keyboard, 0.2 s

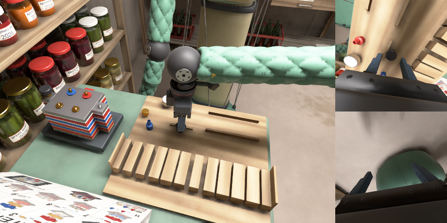R -107 1242 957, 45 87 20, -10 -18 98, 110. L 39 531 445, 0 100 0, -5 0 -100, 52. Base. Camera 1441, 0 74 67, 100 1 0

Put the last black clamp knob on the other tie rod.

L> f10
